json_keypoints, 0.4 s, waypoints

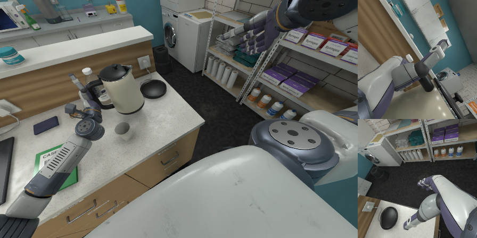R 358 -421 407, 78 24 -59, 4 -94 -33, 96, tips 15 -12 123, 21 106 124, 4 106 125, -13 107 122, -28 104 102. L 674 -3 226, 52 -84 16, -84 -54 -6, 0, tips 113 -47 53, 20 -36 70, 6 -36 67, -9 -33 62, -30 -49 106. Base. Head -34 54. Camera 113 -41 562, 48 -33 -81, -56 -83 0
{"right": {"points": [265.2, -449.4, 477.1, 356.0, -366.4, 425.8, 360.5, -475.9, 387.8], "thumb": [14.9, -12.0, 123.1], "index": [21.1, 105.7, 124.2], "middle": [3.9, 106.3, 125.3], "ring": [-12.6, 106.7, 121.6], "little": [-28.1, 104.4, 102.2]}, "left": {"points": [611.5, 97.8, 207.0, 666.1, -8.0, 225.1, 682.9, 2.8, 226.2], "thumb": [113.1, -46.7, 52.9], "index": [19.9, -36.3, 70.3], "middle": [6.0, -36.0, 67.4], "ring": [-8.7, -33.4, 62.3], "little": [-30.4, -49.3, 105.5]}, "base": [0.0, 0.0, 0.000], "head": [-0.598, 0.946]}

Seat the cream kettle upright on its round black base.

{"right": {"points": [262.9, -449.3, 477.5, 353.9, -366.3, 426.5, 358.4, -475.8, 388.4]}, "left": {"points": [609.8, 97.2, 209.3, 664.5, -8.2, 229.2, 681.4, 2.6, 229.8], "thumb": [113.3, -46.2, 53.7], "index": [20.2, -38.4, 67.3], "middle": [6.8, -38.0, 60.4], "ring": [-8.6, -36.7, 57.4], "little": [-30.4, -49.2, 105.5]}, "base": [0.0, -14.0, 0.000]}
